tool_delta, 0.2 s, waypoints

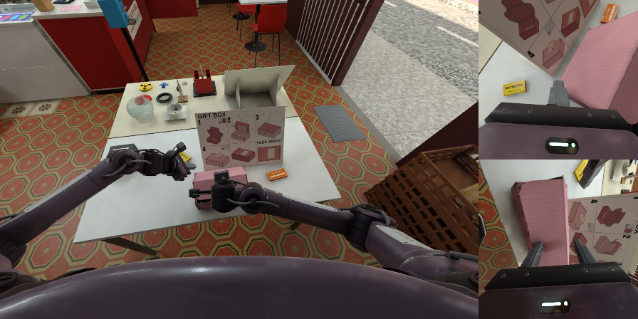R -61 600 307, -11 80 59, -13 -60 79, 63. L -196 626 399, 39 80 46, 57 18 -80, 0. Base. Head 0 55. Camera 795, 0 82 57, 100 0 0

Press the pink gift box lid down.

R500500500500500500500 L517497525488490511500 B500499500 E500500
